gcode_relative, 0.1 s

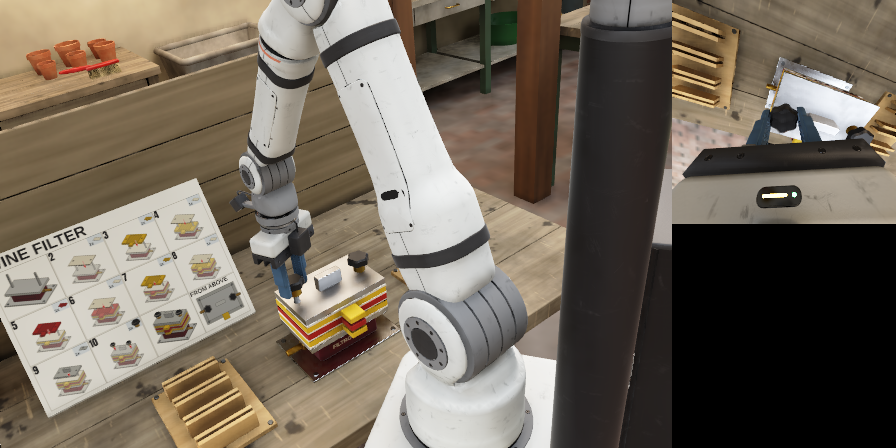R 398 -189 163, -1 0 -100, -16 -99 0, 37. Base. Camera -66 512 771, 39 -76 -52, -91 -38 -14

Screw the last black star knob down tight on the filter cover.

G91 G1 X-1.6 Y-0.3 Z-1.8 A0.0 B0.0 C0.0 S28.5
